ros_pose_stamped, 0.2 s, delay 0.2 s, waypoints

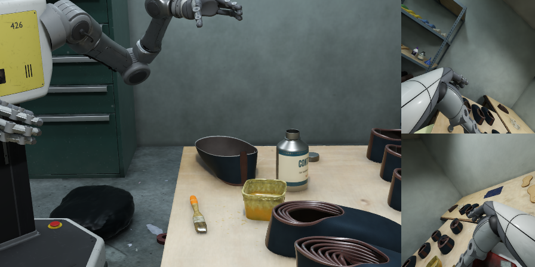R 626 -196 298, 37 86 -35, 92 -39 3, 104, tips 9 -10 133, 25 112 135, 7 113 135, -11 113 131. L 404 521 391, 90 -33 -28, -39 -90 -21, 104, tips 9 10 133, 25 -112 135, 6 -113 135, -11 -113 131. Camera 1698 -728 644, -70 63 -32, 68 74 -3
right_pose: {position: {x: 0.6257, y: -0.1965, z: 0.2981}, orientation: {x: -0.679, y: -0.464, z: -0.481, w: 0.303}}
right_gripper: {position: 0.1037}
right_thumb: {thumb_x: 0.0088, thumb_y: -0.0099, thumb_z: 0.1331}
right_index: {index_x: 0.0249, index_y: 0.1122, index_z: 0.1349}
right_middle: {middle_x: 0.0065, middle_y: 0.1127, middle_z: 0.1354}
right_ring: {ring_x: -0.0114, ring_y: 0.1131, ring_z: 0.1314}
left_pose: {position: {x: 0.4041, y: 0.5208, z: 0.3911}, orientation: {x: 0.767, y: -0.225, z: 0.600, w: 0.039}}
left_gripper: {position: 0.1037}
left_thumb: {thumb_x: 0.0088, thumb_y: 0.0099, thumb_z: 0.1331}
left_index: {index_x: 0.0249, index_y: -0.1125, index_z: 0.1348}
left_middle: {middle_x: 0.0065, middle_y: -0.1125, middle_z: 0.1353}
left_ring: {ring_x: -0.0114, ring_y: -0.1132, ring_z: 0.1313}

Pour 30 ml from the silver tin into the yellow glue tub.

right_pose: {position: {x: 0.6260, y: -0.1961, z: 0.2976}, orientation: {x: -0.679, y: -0.464, z: -0.481, w: 0.303}}
left_pose: {position: {x: 0.4748, y: 0.5119, z: 0.3411}, orientation: {x: 0.770, y: -0.251, z: 0.582, w: 0.065}}
